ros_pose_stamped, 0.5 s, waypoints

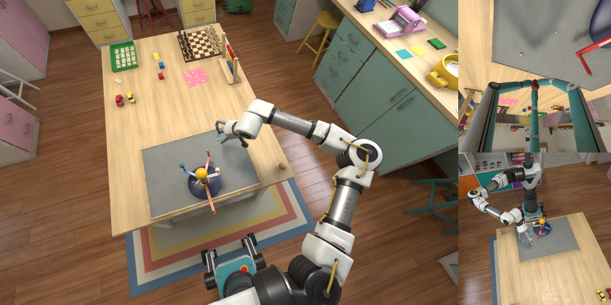R 735 -127 131, 53 25 -81, -1 96 29, 13, tips 0 -11 199, 12 7 200, -13 7 199. Base. Camera 263 -26 927, 40 -12 -91, -31 -95 -1
pose: {position: {x: 0.7354, y: -0.1271, z: 0.1313}, orientation: {x: 0.037, y: 0.951, z: 0.142, w: 0.271}}
gripper: {position: 0.0135}
thumb: {thumb_x: 0.0000, thumb_y: -0.0112, thumb_z: 0.1987}
index: {index_x: 0.0121, index_y: 0.0066, index_z: 0.1995}
middle: {middle_x: -0.0125, middle_y: 0.0072, middle_z: 0.1991}
base: {forward: 0.0000, left: 0.0000, turn_left: 0.000}

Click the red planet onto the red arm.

pose: {position: {x: 0.6619, y: -0.0503, z: 0.1617}, orientation: {x: -0.118, y: 0.944, z: 0.187, w: 0.244}}
gripper: {position: 0.0002}
thumb: {thumb_x: 0.0000, thumb_y: 0.0002, thumb_z: 0.1944}
index: {index_x: -0.0041, index_y: -0.0024, index_z: 0.1926}
middle: {middle_x: 0.0033, middle_y: -0.0017, middle_z: 0.1924}
base: {forward: -0.0001, left: 0.0001, turn_left: 0.000}
